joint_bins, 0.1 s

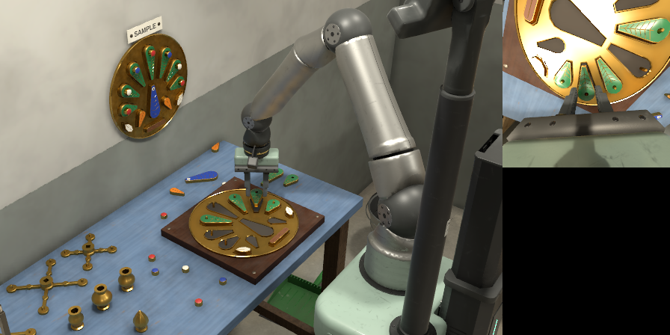R joints 29 36 19 112 -20 34 -122, 500 -114 59, 0 0 -100, 82 57 0, 33. Torso joints 485. Camera -382 1093 1124, 50 -67 -55, -80 -60 0

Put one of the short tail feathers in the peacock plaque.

128 129 128 128 128 127 128 54 128
